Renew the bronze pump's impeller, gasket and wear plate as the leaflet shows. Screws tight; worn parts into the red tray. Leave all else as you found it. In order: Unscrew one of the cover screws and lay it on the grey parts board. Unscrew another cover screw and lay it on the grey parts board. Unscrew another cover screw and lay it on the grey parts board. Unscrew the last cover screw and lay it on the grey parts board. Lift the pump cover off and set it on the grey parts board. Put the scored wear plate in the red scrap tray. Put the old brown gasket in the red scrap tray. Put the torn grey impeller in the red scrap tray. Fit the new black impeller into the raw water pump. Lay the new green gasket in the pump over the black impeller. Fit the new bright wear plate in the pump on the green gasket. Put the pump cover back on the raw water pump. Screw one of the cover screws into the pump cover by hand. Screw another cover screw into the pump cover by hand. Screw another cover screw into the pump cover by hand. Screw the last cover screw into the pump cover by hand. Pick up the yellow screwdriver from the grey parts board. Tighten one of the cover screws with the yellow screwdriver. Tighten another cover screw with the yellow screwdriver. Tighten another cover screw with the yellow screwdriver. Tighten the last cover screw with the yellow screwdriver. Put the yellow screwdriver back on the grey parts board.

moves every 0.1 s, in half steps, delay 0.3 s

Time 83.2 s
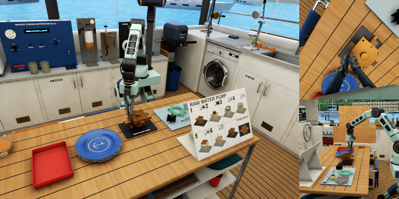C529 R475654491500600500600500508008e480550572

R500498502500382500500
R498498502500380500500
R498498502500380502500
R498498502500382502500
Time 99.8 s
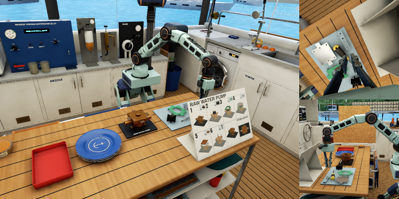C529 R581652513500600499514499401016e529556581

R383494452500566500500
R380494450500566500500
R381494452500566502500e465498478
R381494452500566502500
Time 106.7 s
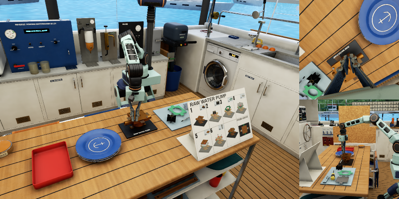C529 R484654474499600500401499484008e464568558

hold
R498502498500500500510
R498502498500500500505
hold
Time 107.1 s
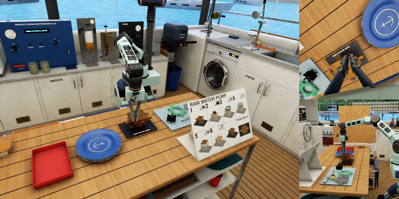C529 R484654474500600500402500480008e461571557

hold
hold
hold
R500500500500524500500
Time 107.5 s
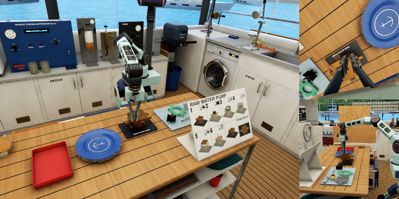C529 R483655474500600500402500480013e461571557

R500500500500570500500
R500498500500604500500
R502496500500616500500
R500494500500618500500
R500496500500620500500
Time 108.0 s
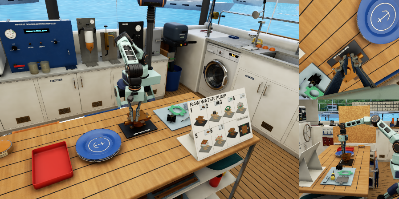C529 R483654474500600500401500514013e463569557

R500500500500618500500
R502500500500620500500
R502500500500620500500
R500500500500620500500e518492503
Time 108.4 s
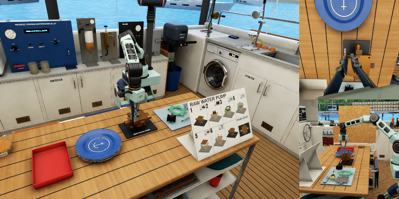C529 R483654474500600500448500585013e469566558

R500500500500618500500
R500502500500618500500
R500500500500620500500
R500500500500618498500
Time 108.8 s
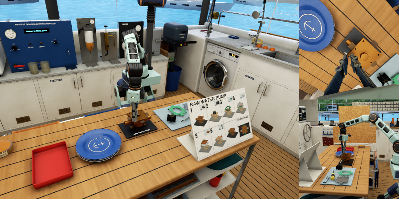C529 R484654474500600500534500594013e473564559

R500500500500618498500
R500500500500616500500
R500500500500618500500
R502500500500620500500
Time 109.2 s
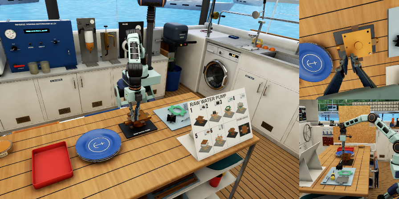C529 R483654474500600500594500533013e479563559

R500500500500618500500
R500500500500620500500
R500500500500618498500e516502499
R500500500500620498500
